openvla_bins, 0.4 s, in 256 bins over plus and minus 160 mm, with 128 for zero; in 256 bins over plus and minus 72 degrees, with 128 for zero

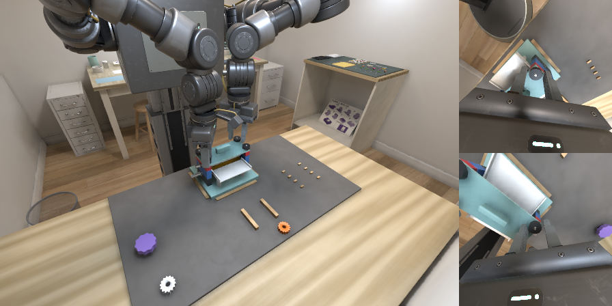R -64 17 603, -1 81 59, -7 59 -80, 33. L 25 -54 699, -2 80 60, 92 25 -31, 34. Base. Camera 497, 1 -80 -59

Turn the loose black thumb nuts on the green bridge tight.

128 128 128 127 193 177 0 128 129 128 127 193 176 0 128 128 128
